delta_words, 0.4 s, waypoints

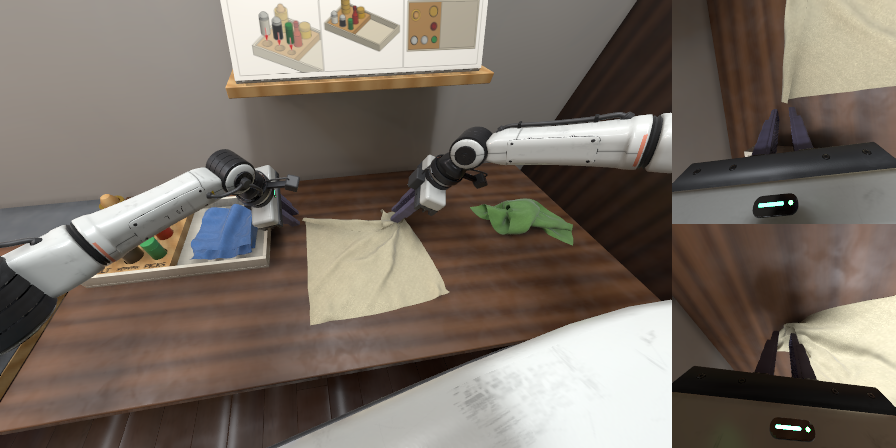R 166 479 458, -31 92 24, -23 17 -96, 20. L -114 478 443, 25 88 41, 14 39 -91, 20. Base. Head -19 49. Camera 1303, 0 75 66, 100 0 0

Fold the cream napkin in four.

R right 13 up 6 away 20 tipaway 4 ccw 1 open 11 L left 2 up 7 away 10 tipaway 1 open 12 B500500500 E501500
